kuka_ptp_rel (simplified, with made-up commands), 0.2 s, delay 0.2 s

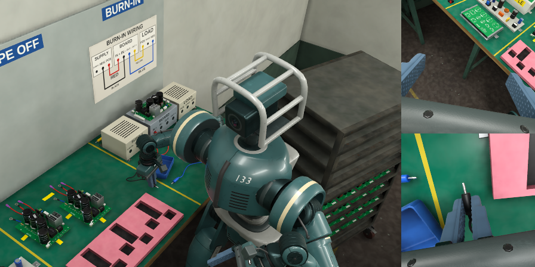R joints -60 18 49 141 52 -101 -118, 79 -405 853, -9 6 -99, 96 28 -6, 11. L joints 35 57 6 140 -95 89 18, 385 215 1185, 63 -50 -59, -62 -78 -1, 110. Torso joints 428. Base. Camera 866 571 2116, -57 -53 -62, -72 70 6

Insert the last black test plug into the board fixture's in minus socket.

R: PTP_REL {A1 0.49, A2 -0.96, A3 8.72, A4 -2.75, A5 5.62, A6 -3.76, A7 11.11}
R: GRIP(0.2)
L: PTP_REL {A1 -0.10, A2 0.01, A3 0.17, A4 -0.10, A5 0.09, A6 0.01, A7 -0.12}
